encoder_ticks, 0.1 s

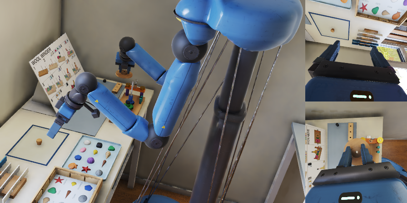R joints 11 -4 122 -31 -103 -122, 408 -389 193, 10 -52 -85, -98 -17 -1, 30. L joints 13 2 129 6 -106 -10, 482 285 248, 43 0 -90, 0 100 0, 94. Torso joints 706. Base. Camera 31 1371 1071, 10 -86 -50, -97 -20 15
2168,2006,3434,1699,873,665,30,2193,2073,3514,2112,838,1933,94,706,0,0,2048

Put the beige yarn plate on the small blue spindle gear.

2130,1950,3532,1680,816,671,0,2193,2073,3514,2112,838,1933,94,706,0,0,2048
